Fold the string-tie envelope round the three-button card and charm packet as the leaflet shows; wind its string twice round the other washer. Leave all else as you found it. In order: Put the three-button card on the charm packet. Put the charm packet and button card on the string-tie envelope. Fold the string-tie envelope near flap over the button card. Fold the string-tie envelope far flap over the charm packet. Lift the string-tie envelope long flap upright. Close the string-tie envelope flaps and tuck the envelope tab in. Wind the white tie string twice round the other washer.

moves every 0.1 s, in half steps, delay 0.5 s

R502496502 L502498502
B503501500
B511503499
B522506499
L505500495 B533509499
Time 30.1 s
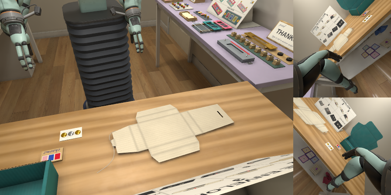C538 R399579403500600500535500406081t513490603i518589604m503590605e352576472 L485594457500600500465500594081t513510603i518411604m503411605e478588541

B542511498
B550513497
B555515497
B559517497
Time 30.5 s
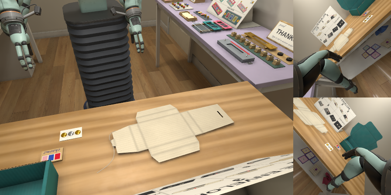C538 R401579400501600500535499406081t513490603i518589604m503590605e355576468 L487593453501600500465501594081t513510603i518411604m503411605e481588536

B561517497
B562516497
B559516497
B555515497
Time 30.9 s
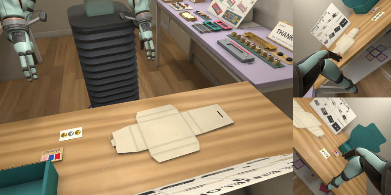C538 R414579381500600500534500406081t513490603i518589604m503590605e367576450 L500594434500600500466500594081t513510603i518411604m503411605e493588518

B549513497
B541511498
B531509498
B521506499
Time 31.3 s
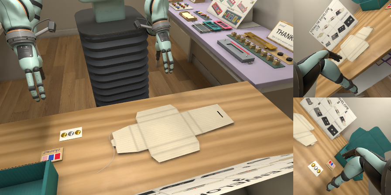C538 R429580358500600501533500406081t513490603i518589604m503590605e383576428 L515594410500600501467500594081t513510603i518411604m503411605e509588495

B510503500
hold
hold
hold
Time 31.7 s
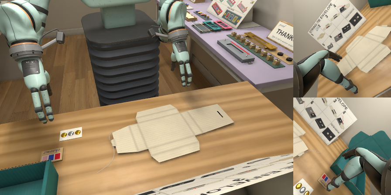C538 R439580342500600501532501405081t513490603i518589604m503590605e393576413 L526594393500600501468499595081t513510603i518411604m503411605e520589479

hold
hold
hold
hold
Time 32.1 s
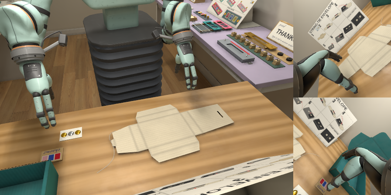C538 R439579341500600500532500405081t513490603i518589604m503590605e394576411 L527593392500600500468500595081t513510603i518411604m503411605e522589477

hold
R499498504 L499500504
R502512502e485504493 L502512502e540516495
R502530500e470516487 L502528500e571534490
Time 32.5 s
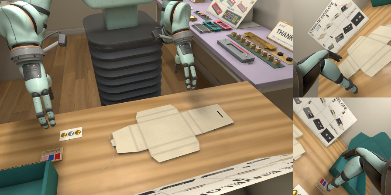C538 R440580340500600500532500405081t513490603i518589604m503590605e394576410 L527594391500600500468500595081t513510603i518411604m503411605e522588476

R502542500e466526484 L502544500e577544487
R502548500500500500500e466526486 L502550500e577542487
R500546502e466524486 L502546502e574536485
R500538502e466520484 L499540504e568532482
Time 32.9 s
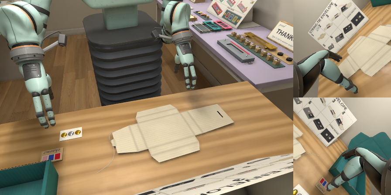C538 R440581341500600500532500405081t513490603i518589604m503590605e393576410 L527595392500600500468500595081t513510603i518411604m503411605e526590476

R499532504e463512479 L499534504e544534481
R499520504e460504473 L502520502e509542481
Re466486476
hold
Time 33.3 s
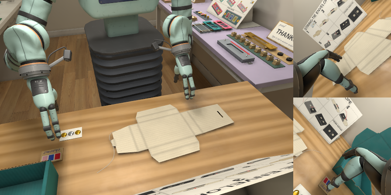C538 R440592340499600501532501405081t513490603i518589604m503590605e385582408 L527606392501600500468500595081t513510603i518411604m503411605e543599474

R500492502
hold
hold
hold
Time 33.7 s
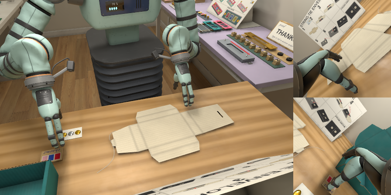C538 R440598340500600500532501405081t513490603i518589604m503590605e377583402 L527612392500600500468500595081t513510603i518411604m503411605e548607471

Ri499500500m500494500
Ri498500500m500472495
Ri496500500m501453477
Ri496500500m502458464
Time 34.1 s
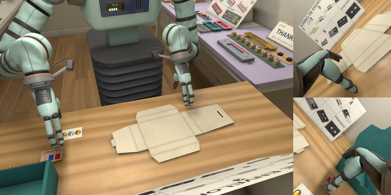C538 R440597341500600500532500405081t513490603i518589604m503590605e377582402 L527611392500600500468500595081t513510603i518411604m503411605e548606471

Rm503477467
hold
hold
Rm500499495
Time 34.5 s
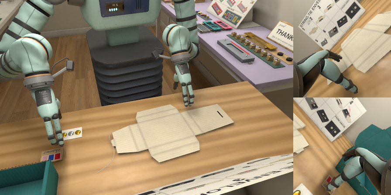C538 R440597340500600501532501405072t513490603i516589604m502560599e377582402 L527612392500600500468500595081t513510603i518411604m503411605e548606471

hold
Lt515493502i501494498m500497500
Lt540468497i502483491m500486497
Lt549442483i503476485m500477493
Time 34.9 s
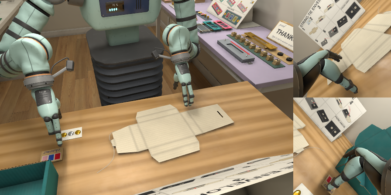C538 R440597340500600501532501405060t513490603i513588604m505537566e377582402 L527612392500600500468500595081t513510603i518411604m503411605e548606471

Lt531426466i504475480m500472487
Lt499432463m500479487
Lt484457475m500488491
Lt485481490i500497497m500493494
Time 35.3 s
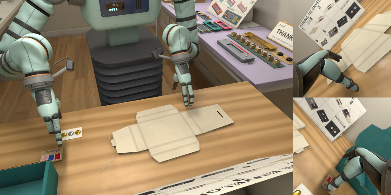C538 R440597340500600501532501405060t513489603i513588604m505536562e377582402 L527612392500600500468500595081t531501605i519405602m503405605e548606471

Lt492496500i501499499m500503503
Lt493504507i502507507m500539517
Lt489510512i502514511m501581502
Lt483515512i502518513m501582462
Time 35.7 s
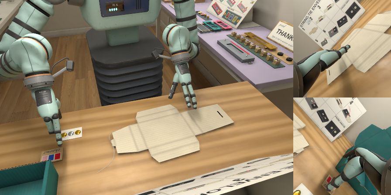C538 R440597340500600501532501405060t513489603i513588604m505536562e377582402 L527612392500600500468500595028t558421566i522383586m503377591e548606471

Lt481513508m501549451
Lt487508504i500509505
Lt495503500i499508504
Lt499503500m500500494
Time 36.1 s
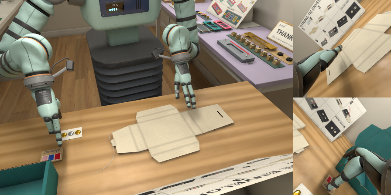C538 R440597340500600501532501405060t513489603i513588604m505536562e377582402 L527612392500600500468500595004t546420572i524389591m504418606e548606471

R499502508500500498500t500502501i500497501 L506496501500504500500m500499496
R494522532502504488500t500508501i500492499 L530492503500522500500
R488542555506506479500t500510498i500488493 L554488503500542500500i500501500
R484550566508506475500t500512493 L567484502500552500500
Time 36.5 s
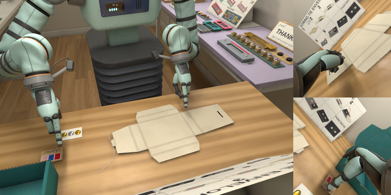C538 R440597340500600501532501405060t513489603i513588604m505536562e377582402 L527612392500600500468500595000t528432579i524404601m505467558e548606471

R484552566508508475500t500508494 L569482500500554502500
R486552558508508477500i500500497 L568484496500554502500
R487550549507506481500t496498497i500498500 L566484493500552500500
R490548531506502489500t500503499i500490499m500500498 L565484491500552500500
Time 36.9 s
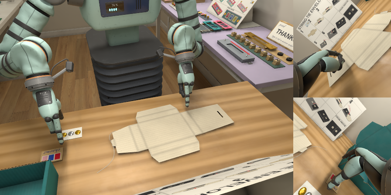C538 R438603347509600503530500405049t512495604i513578604m505536562e373585411 L533611392501600501484499599000t528435579i524408602m505466554e558603472

R496542513t499489499i500500499m500501500 L563484487500552502500
R499524504500500500500t499493498 L562484485500552502500
Rt499497493m500500501 L560482484500552500500e529464473
L557482486500552500500e523468463
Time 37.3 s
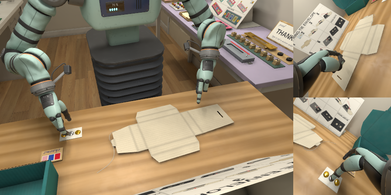C538 R436614359526596508525501403034t514508605i513574597m505536562e369590431 L548608391501600501525499597000t528435579i524408602m505466554e578592476

Rt500504497i500497500 L551484485500548500500e519468461
Rt500499499i499500500 L530490491500530500500
Rt500500498 L509494497
L500496502
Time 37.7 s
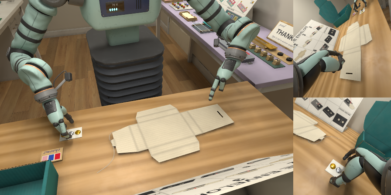C538 R435621361528596509525502403040t513503601i513573596m505537562e370592436 L562604387500600501562499579000t528435579i524408602m505466554e588582472

Ri500501500
hold
hold
R500496502
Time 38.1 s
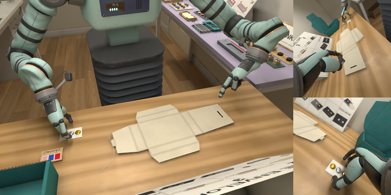C538 R435620361528596509525502403038t513504597i512573596m505536562e370592436 L569603385500600501578500562000t528435579i524408602m505466554e591578467

R500494502 L498496502
hold
hold
L500496502
hold
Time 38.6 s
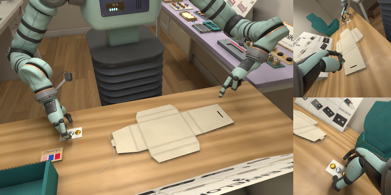C538 R435620361528596509525502403038t513505596i512574596m505536562e370592436 L569603385500600501578500562000t528435579i524408602m505466554e591578467

R502504502
R504514501
R504520499
R502520500
R500514502
R500506502
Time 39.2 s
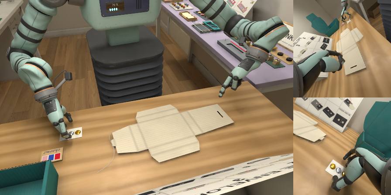C538 R435620361528596509525502403038t513505596i512574596m505536562e370592436 L569602385500600501578500562000t528435579i524408602m505466554e591578467

hold
hold
hold
R500502502t500504495i501495495
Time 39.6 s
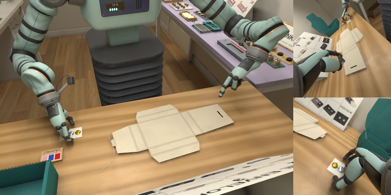C538 R436625361528596509525502403038t513505596i512574596m505536562e372593437 L569602385500600501578500562000t528435579i524408602m505466554e591578467

R500506502t500505495
R500506502i500495497
R498502502t500505498i500496499
Rt500505499i500495500
R498500502t500505500i500495500
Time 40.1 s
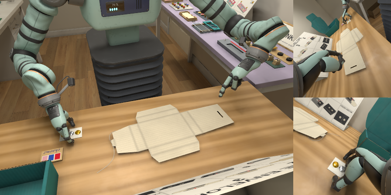C538 R436625361528596509525502403038t513505596i512574596m505536562e372593437 L569602385500600501578500563000t528435579i524408602m505466554e591578467

Rt500504500i500495500
Rt500499500i500499500
R500500502t500502499i500497499m500500499
Rt500503499i500496499m500500497
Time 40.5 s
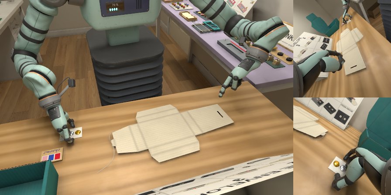C538 R436627361528596509525502403028t513511591i513567591m505536562e372593437 L569602385500600501578500562000t528435579i524408602m505466554e591578467

Rt500504500
Rm500500497
R500498502m500500497
R500490502
R498482500
R495478491t500502499i500497500m500500498
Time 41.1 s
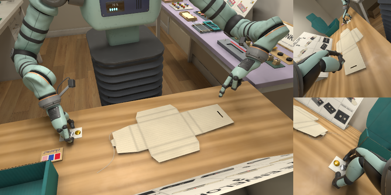C538 R436627361528596509525502403025t513513591i513565591m505537560e372593437 L569602385500600501578500562000t528435579i524408602m505466554e591578467

R493478483i500498500
R489482472m500501500
R484488463m500500501e501496472
R481492456
